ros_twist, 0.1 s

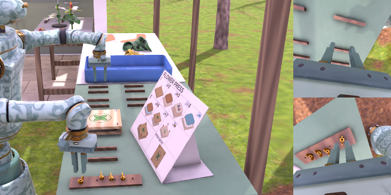R 459 -536 64, 1 0 -100, -98 22 -1, 16. L 512 265 102, 0 0 -100, -100 -1 0, 39. Base. Camera 562 -1607 735, 10 93 -37, 100 -10 2

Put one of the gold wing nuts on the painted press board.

right_twist: {linear: {x: 0.001, y: 0.007, z: -0.065}, angular: {x: 0.01, y: 0.02, z: -0.58}}
right_gripper: {position: 0.016}
left_twist: {linear: {x: 0.000, y: 0.000, z: 0.000}, angular: {x: 0.00, y: 0.00, z: 0.00}}
left_gripper: {position: 0.039}
cmd_vel: {linear: {x: 0.000, y: 0.000}, angular: {z: 0.00}}
